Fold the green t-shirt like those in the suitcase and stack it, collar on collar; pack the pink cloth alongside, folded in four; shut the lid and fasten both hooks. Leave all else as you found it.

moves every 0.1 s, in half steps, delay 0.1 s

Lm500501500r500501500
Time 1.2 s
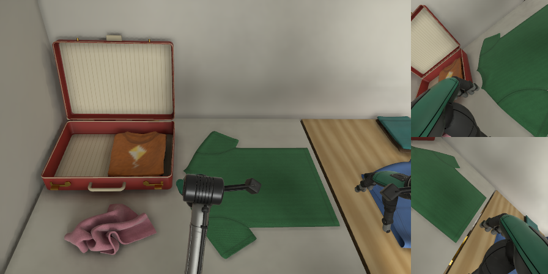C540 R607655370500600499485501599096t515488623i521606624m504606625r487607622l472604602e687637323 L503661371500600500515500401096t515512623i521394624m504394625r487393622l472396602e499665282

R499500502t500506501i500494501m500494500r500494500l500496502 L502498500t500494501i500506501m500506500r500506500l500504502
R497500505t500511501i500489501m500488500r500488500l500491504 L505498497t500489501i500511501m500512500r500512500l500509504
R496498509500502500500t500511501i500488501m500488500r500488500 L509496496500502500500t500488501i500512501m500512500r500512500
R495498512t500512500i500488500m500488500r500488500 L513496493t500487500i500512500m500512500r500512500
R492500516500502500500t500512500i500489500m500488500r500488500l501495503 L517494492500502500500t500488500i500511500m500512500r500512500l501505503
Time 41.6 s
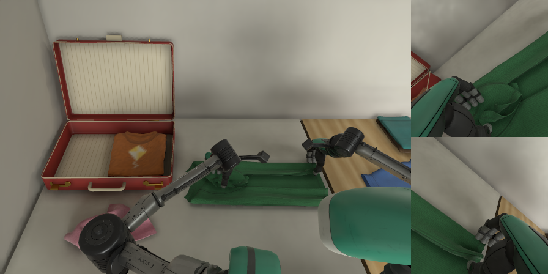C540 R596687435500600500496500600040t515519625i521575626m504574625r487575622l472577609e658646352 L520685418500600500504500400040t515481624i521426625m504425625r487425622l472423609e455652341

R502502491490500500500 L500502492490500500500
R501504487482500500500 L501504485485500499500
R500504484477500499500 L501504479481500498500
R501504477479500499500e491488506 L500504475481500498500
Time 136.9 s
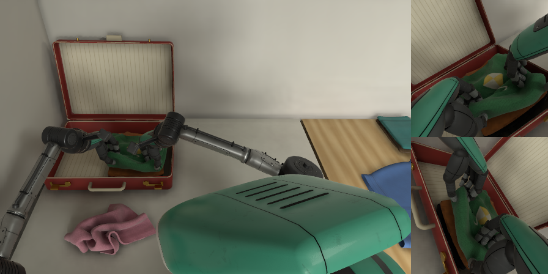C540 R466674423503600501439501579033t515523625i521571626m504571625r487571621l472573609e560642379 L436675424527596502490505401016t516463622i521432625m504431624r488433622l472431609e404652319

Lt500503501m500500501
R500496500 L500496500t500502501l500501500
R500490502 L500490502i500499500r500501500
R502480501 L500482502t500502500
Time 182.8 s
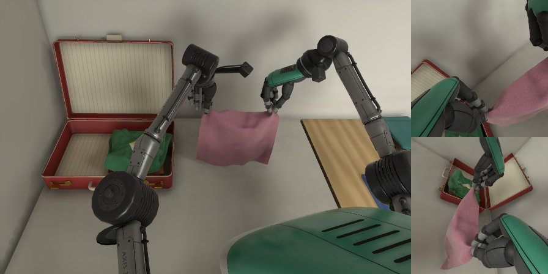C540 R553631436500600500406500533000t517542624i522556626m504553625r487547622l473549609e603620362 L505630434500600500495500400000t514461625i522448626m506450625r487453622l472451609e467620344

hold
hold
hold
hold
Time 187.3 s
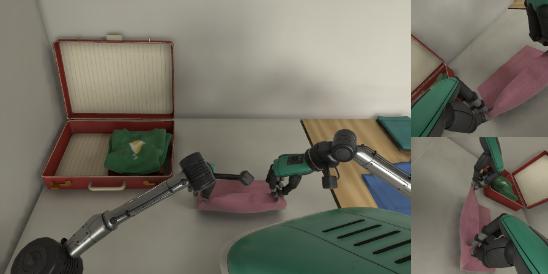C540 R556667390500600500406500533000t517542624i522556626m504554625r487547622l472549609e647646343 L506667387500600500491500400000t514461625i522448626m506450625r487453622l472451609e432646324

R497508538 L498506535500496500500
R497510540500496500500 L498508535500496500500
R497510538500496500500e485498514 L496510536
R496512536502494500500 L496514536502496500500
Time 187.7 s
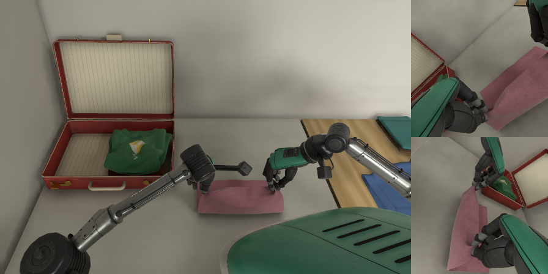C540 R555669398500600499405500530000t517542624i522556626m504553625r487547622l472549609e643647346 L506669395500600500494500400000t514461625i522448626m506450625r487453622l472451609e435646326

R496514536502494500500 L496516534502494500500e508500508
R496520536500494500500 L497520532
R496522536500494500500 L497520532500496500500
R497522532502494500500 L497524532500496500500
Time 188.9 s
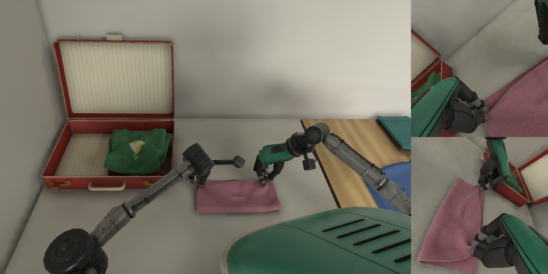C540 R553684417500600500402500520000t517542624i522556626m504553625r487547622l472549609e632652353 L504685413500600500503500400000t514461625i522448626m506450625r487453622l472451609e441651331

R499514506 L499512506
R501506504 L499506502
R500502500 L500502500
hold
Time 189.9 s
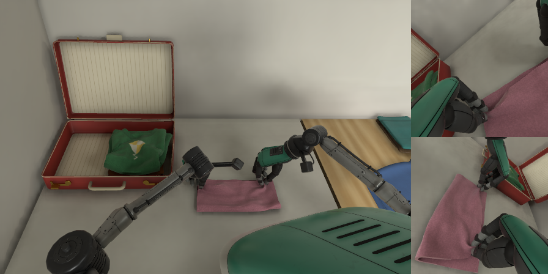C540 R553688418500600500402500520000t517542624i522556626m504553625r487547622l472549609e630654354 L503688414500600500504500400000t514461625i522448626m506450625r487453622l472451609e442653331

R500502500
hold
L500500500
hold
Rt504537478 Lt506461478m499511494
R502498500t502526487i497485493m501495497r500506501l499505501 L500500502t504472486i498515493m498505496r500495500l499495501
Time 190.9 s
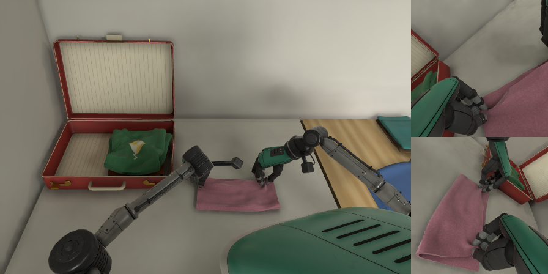C540 R554688418500600500402500520005t516540623i521560626m504560624r486560623l471561610e631654353 L503688416500600500504500400004t514462623i521443626m505443625r487441622l471439610e443653332

R506498499t500492500i500504499m500504500l502503499 L499500504t500508500i500494499m499493500l501495499
R506500499t500499500l501502499 L499498504t500501500i500499500
R504500499m500499500 L501498504
R504500499i500499500 L501498504
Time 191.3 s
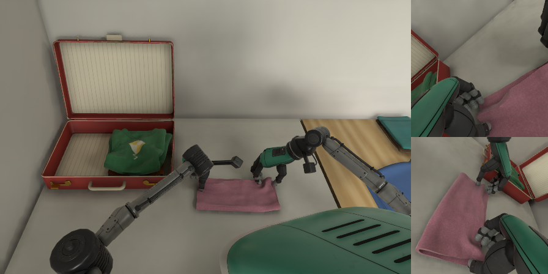C540 R555688418500600501402500520032t515523624i521570625m504570625r487570622l473571609e632654353 L503689417500600500504500400032t515477624i521429625m504430625r487430621l473429609e443653332

R506498499 L501500504i500501500
R506498499 L501498504
R504500499 L499498504e501492504
R502500500
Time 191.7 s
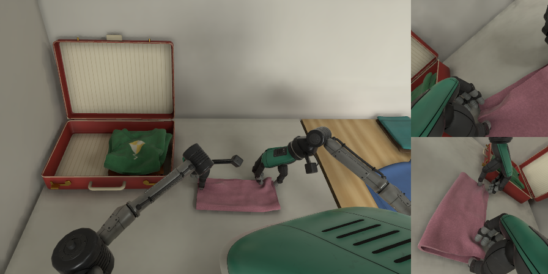C540 R556688418500600501402500520030t515524624i521569625m504570625r487570622l472572609e632654353 L503688418500600500504500400030t515476624i521431625m504430625r487430621l473428609e444653333

hold
hold
hold
R506492499 L499490504
R510486498 L498482509
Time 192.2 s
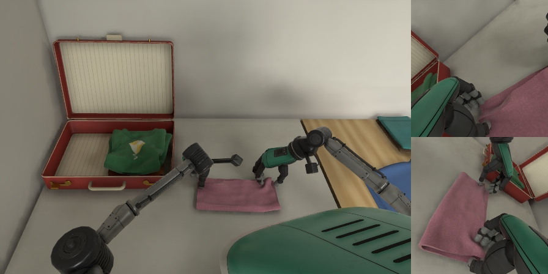C540 R557688418500600500402500520030t515524624i521569625m504570625r487570622l472572609e632654352 L503688418500600500504500400030t515476624i521431625m504430625r487430621l473428609e444652333

R511478495e508486498 L498472507500502500500
R509474494498498500500e508484498 L496468501500506500500
R508468492 L495466497500510500500
R508470492500496500500 L495470495500516500500
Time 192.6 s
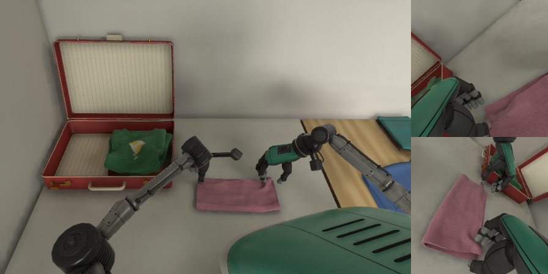C540 R559684417500600500402500520030t515524624i521569625m504570625r487570622l472572609e634652352 L503683420500600500502500400030t515476624i521431625m504430625r487430621l473428609e444650334

R508468490500494500500 L496470493500522500500
R505470488500492500500 L495472489500526500500
R504474491500492500500 L495478487500524500500
R502480491500494500500 L495486489500518500500
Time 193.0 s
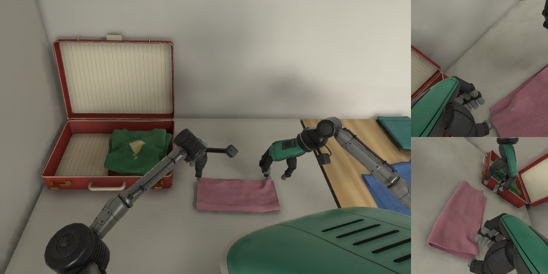C540 R560678415500600500401500516030t515524624i521569625m504570625r487570622l472572609e635650352 L502677418500600500487500401030t515476624i521431625m504430625r487430621l473428609e442648332

L499494494500510500500
R502496500 L500498498500504500500
hold
hold
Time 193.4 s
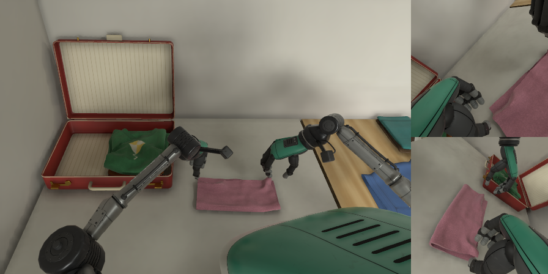C540 R561676414500600500401500513030t515524624i521569625m504570625r487570622l472572609e635649352 L501675417500600500478500402030t515476624i521431625m504430625r487430621l473428609e440648331

R499496496500502500500 L500498498500504500500t500502500i500498500m500498500r500498500l500498500
R500490492500504500500 L501498496500512500500
R502486489500506500500 L500498492502518500500
R501482487500508500500 L500498492502524500500
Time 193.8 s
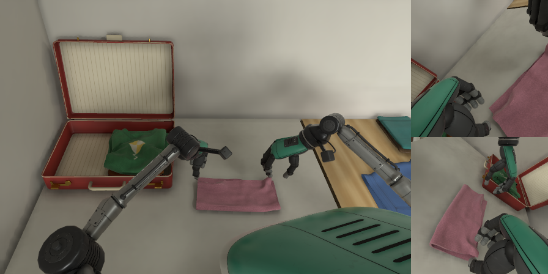C540 R561675414500600500401500515030t515524624i521569625m504570625r487570622l472572609e636649352 L501675416500600500474500403033t515477624i521429625m504429625r487429621l473427609e440648331

R500478484500510500500 L502498489502530500500
R500476482500512500500 L501498487501536498500e489498490
R497478480500512500500 L501498487501538498500
R497478480500514500500 L502496489502538500500
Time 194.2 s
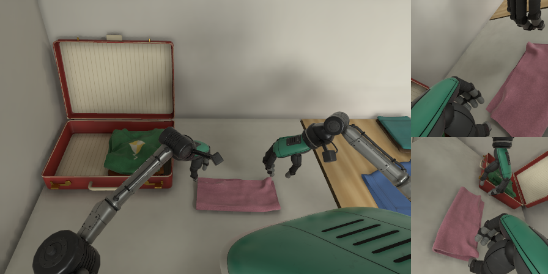C540 R561671410500600500402500522030t515524624i521569625m504570625r487570622l472572609e638647350 L501675414501600501454502411034t515478624i521429625m504428625r487428621l473427609e438649329

R499482480500514500500 L502500489502538500500
R499484480500512502500 L502498489501538498500
R497484478500512500500 L500500490501538498500
R495484479498512500500 L502500489501538498500
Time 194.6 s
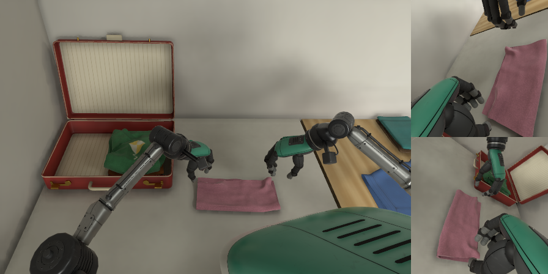C540 R560666406500600501405500531030t515524624i521569625m504570625r487570622l472572609e642646348 L502675412502600502431503428034t515478624i521429625m504428625r487428621l473427609e437650328

R495486479498514500500 L502502491501538498500
R495486479500514500500 L504504493501538498500
R492486477500512500500 L506508492501538498500
R492488477500512500500 L504510493501536498500
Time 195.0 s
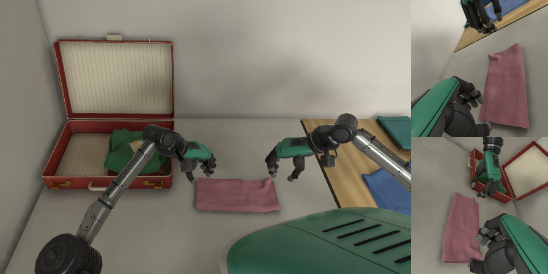C540 R559663402500600500409500541030t515524624i521569625m504570625r487570622l472572609e644645346 L502676410504600503414505450034t515478624i521429625m504428625r487428621l473427609e439652329

R492490477500512500500 L504512493501536498500
R490492478500512500500 L506514492501536498500
R491492480500512500500 L507512494500534498500
R492494483500510500500 L505510497500528498500
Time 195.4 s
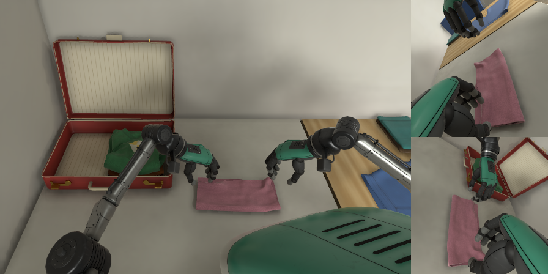C540 R557661397500600500413500549030t515524624i521569625m504570625r487570622l472572609e645644345 L504678409507600502403507475034t515478624i521429625m504428625r487428621l473427609e443653332

R493496487500506500500 L503508497500520498500e511496510
R496498491500504500500e502492500 L503506497500514498500
R497498495
L500500498500502500500
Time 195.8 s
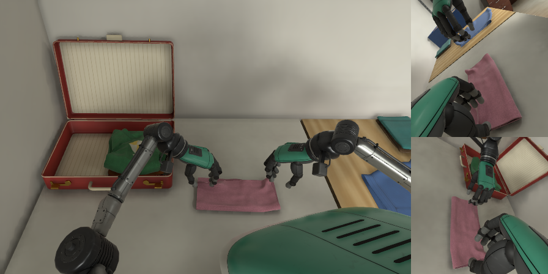C540 R556661394500600500415500553030t515524624i521569625m504570625r487570622l472572609e646643345 L505680408509600501401509491034t515478624i521429625m504428625r487428621l473427609e446653334

L500500498
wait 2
L498498499 B500500499
L493498496 B501501497
L490500494500498500500 B501501494
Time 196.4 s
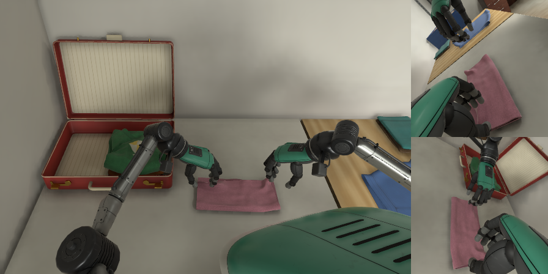C540 R556660394500600500416500554030t515524624i521569625m504570625r487570622l472572609e646642345 L505680408509600501401509492034t515478624i521429625m504428625r487428621l473427609e446653334

L486500493500496500500 B502501492
L485500489500496500500 B502502490
L483498488500494500500 B503502488
L476500487500494500500 B503503486
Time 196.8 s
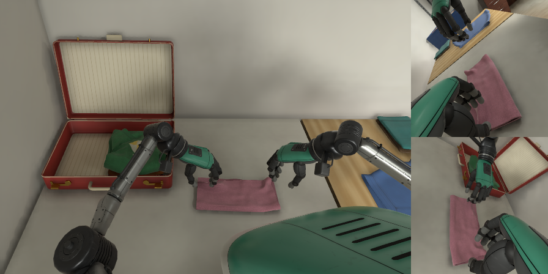C540 R558660394500600500417500556030t515524624i521569625m504570625r487570622l472572609e647642343 L505680408509600501401509493034t515478624i521429625m504428625r487428621l473427609e444654335

L474498486500494500500 B503503485
L473500482500494500500 B504503483
L469498481500492500500 B505503481
L469500481500492500500 B505504479
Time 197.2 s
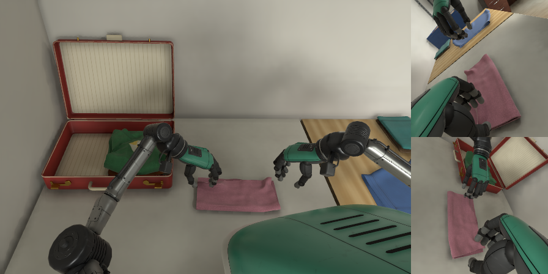C540 R563660395500600500419500559030t515524624i521569625m504570625r487570622l472572609e649642339 L504680408509600501401509492034t515478624i521429625m504428625r487428621l473427609e441655337

L466502479498492500500 B504504478
L464498478500492500500 B505504477
L463498476500490500500 B505505477
L461500476500490500500 B505505477
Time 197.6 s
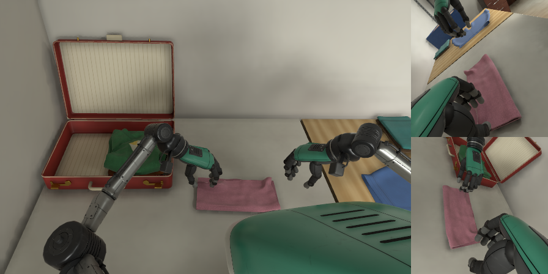C540 R570660395500600500423500564030t515524624i521569625m504570625r487570622l472572609e652642334 L505680408509600501401509493034t515478624i521429625m504428625r487428621l473427609e437656339

L459502477498490500500 B505504476
L461498476498490500500e465490465 B506504475
L466500477500492500500e464488463 B506505476
L464500478500492500500 B505505477
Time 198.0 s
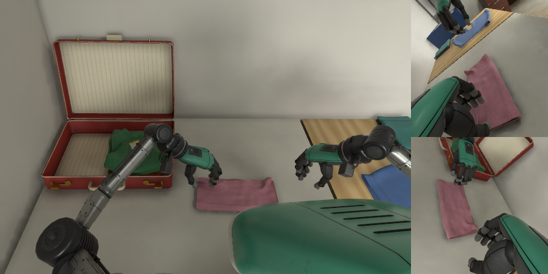C540 R577660395500600500428500570030t515524624i521569625m504570625r487570622l472572609e655642328 L505680408508600501401508492034t515478624i521429625m504428625r487428621l473427609e433655341

L462500478500492500500 B505504477
L464498478500490500500 B505504477
L468498479500492500500 B505504479
L469502481498492500500 B504504480
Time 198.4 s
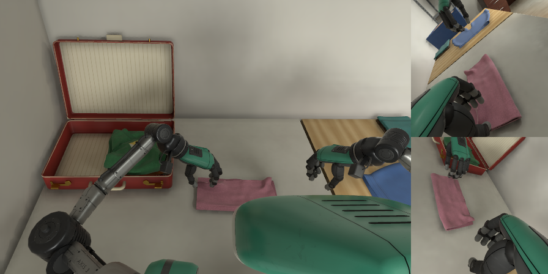C540 R584660394500600500433500574030t515524624i521569625m504570625r487570622l472572609e657642322 L505680408509600502401509492034t515478624i521429625m504428625r487428621l473427609e429653343

L469500483498492500500 B504503481
L473498484500494500500 B504503483
L478498485500496500500 B504503485
L480500486500496500500 B503503487
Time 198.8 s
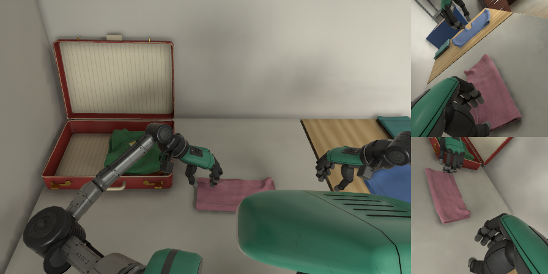C540 R590660393500600500438500578030t515524624i521569625m504570625r487570622l472572609e659642318 L505680408508600501401508492034t515478624i521429625m504428625r487428621l473427609e426651345

L481500490500494500500 B502502489
L486498491 B502501491
L490498492 B502501492
L495500495498498500500 B501501495
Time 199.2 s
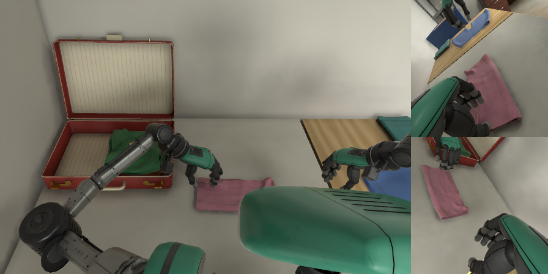C540 R593660393500600500440500580030t515524624i521569625m504570625r487570622l472572609e660642315 L505680408508600501401508493034t515478624i521429625m504428625r487428621l473427609e425649345

L496502499
hold
L500498498
hold
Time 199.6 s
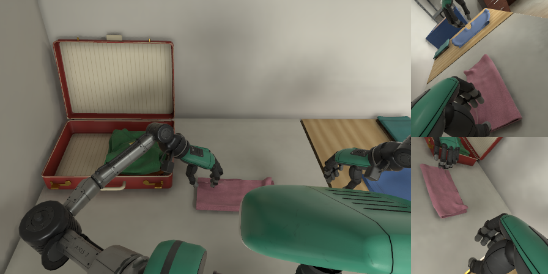C540 R594660393500600500441500581030t515524624i521569625m504570625r487570622l472572609e660642314 L505681408508600500401508492034t515478624i521429625m504428625r487428621l473427609e425648346

hold
L500500500
L500508500500502500500
L500516500500504502500
L502522501500504502500
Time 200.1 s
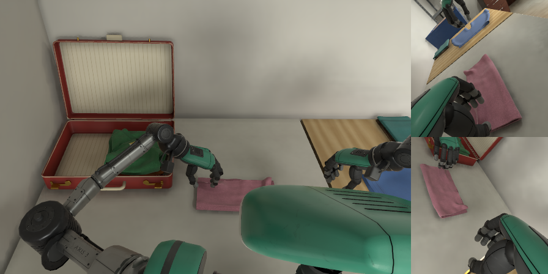C540 R594660393500600500441500581030t515524624i521569625m504570625r487570622l472572609e660642314 L505681408508600500401508493034t515478624i521429625m504428625r487428621l473427609e425648346

L502526501500504502500
L500528502500506502500
L500528502500506502500
L502526501500506502500
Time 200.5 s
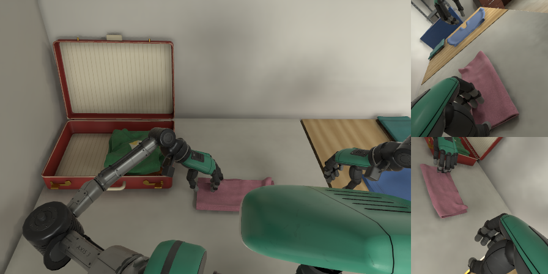C540 R594660393500600500441500581030t515524624i521569625m504570625r487570622l472572609e660642314 L505687408507600500400507497034t515478624i521429625m504428625r487428621l473427609e425650347

L502520500500504502500
L500510500
hold
hold
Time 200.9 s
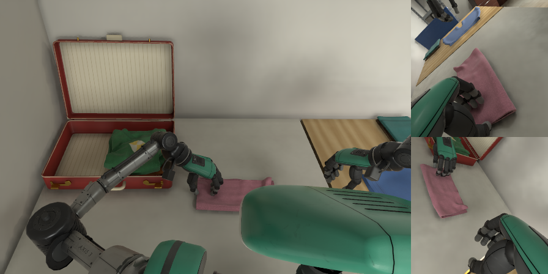C540 R594660392500600500441500581030t515524624i521569625m504570625r487570622l472572609e660642314 L506690408506600501400506500034t515477624i521429625m504429625r487428621l473427609e426651347

Lm501500501
Lt499498500i500502500m501502500r500503500l500503500
L502504500t499496500i500504500m500505500r500505500l500505500
L504504499
L506504499t500496500i500504500m500505500r500505500l500505500
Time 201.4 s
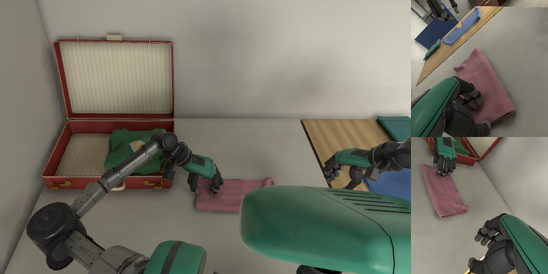C540 R594660392500600500441500581030t515524624i521569625m504570625r487570622l472572609e660642314 L506690409506600501400506500029t515475624i521431625m504431625r487432621l473430609e426652347

L506504499i500504500m500505500r500505500l500505500
L504504501t500497500i500504500m500505500r500505500l500505500
L504504501t500497500i500504500m500505500r500505500l500505500
L504504499t500496500i500504500m500505500r500505500l500505500
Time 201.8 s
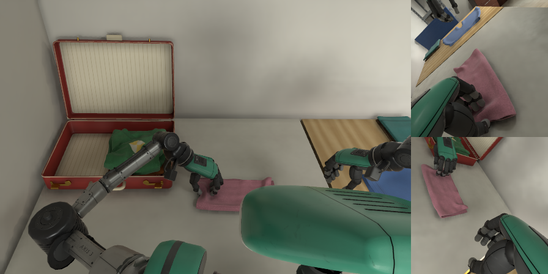C540 R594660392500600500441500581030t515524624i521569625m504570625r487570622l472572609e660642314 L507690409506600501400506500022t515473624i521436625m504436625r487437621l473436609e427652348

L504506499t500496500i500504500m500505500r500505500l500505500
L504506499t500496500i500504500m500505500r500505500l500505500
L504506499t500496500i500504500m500505500r500505500l500505500
L504506501t500495500i500504500m500505500r500505500l500505500
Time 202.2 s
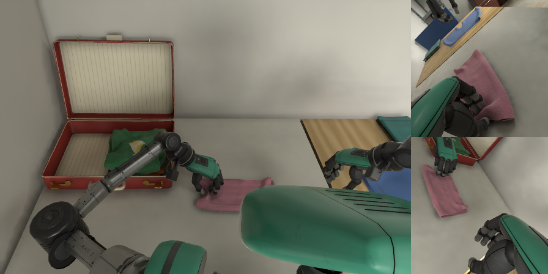C540 R594660392500600500441500581030t515524624i521569625m504570625r487570622l472572609e660642314 L508690408506600501400506500014t515470624i521440625m504441625r487443622l473442609e427652349

L504506501t500495500i500504500m500505500r500506500l500505500
L504506499t500494500i500505500m500506500r501506500l500505500
L504508499t501498499i500505500m500506499r501506500l500505500
L504508499i500505500m500507499
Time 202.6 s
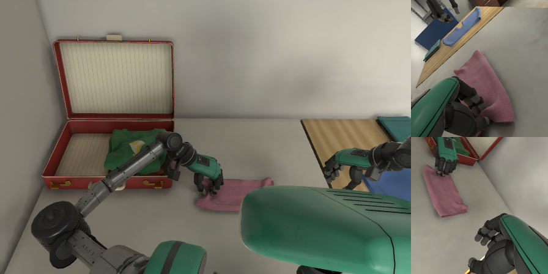C540 R594660392500600500441500581030t515524624i521569625m504570625r487570622l472572609e660642314 L509690408506600501400506500009t514469626i521444626m504445626r487450622l472448609e428653349

L502508500i500506499m500501499
Li500506499
Lt501494499i500504499m500502499
Lt502480495i499508497m501506498
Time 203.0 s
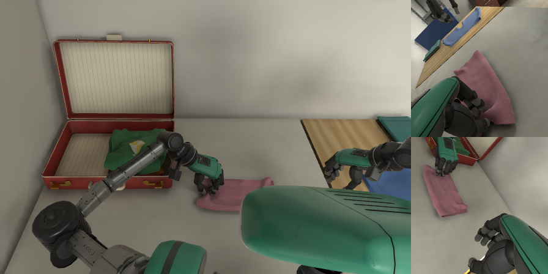C540 R594660392500600500441500581030t515524624i521569625m504570625r487570622l472572609e660642314 L510690409506600501400506500009t514472625i521448626m504447625r488452622l472451609e428653349

Lt504466487i498515492m501510496
Lt506456479i498520489m501513494
Lm501513494
L498508500498500500500
